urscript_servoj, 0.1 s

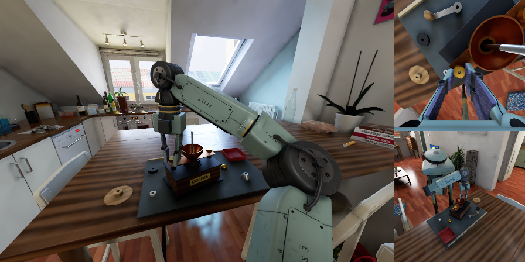R joints 29 120 -59 90 -55 115 78, 598 186 131, 0 3 -100, 0 -100 -3, 23. Torso joints 600. Base. Head 13 19. Camera 247 21 352, 92 21 -32, 22 -97 0
servoj([0.5054, 2.0999, -1.0226, 1.5670, -0.9665, 2.0147, 1.3629])
rq_move(205)
set_torso([0.600])
set_base([0.000, 0.000, 0.0000])
set_head([0.2256, 0.3307])

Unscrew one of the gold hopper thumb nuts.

servoj([0.5074, 2.0957, -1.0149, 1.5727, -0.9762, 2.0199, 0.9195])
rq_move(215)
set_base([0.000, 0.000, 0.0001])
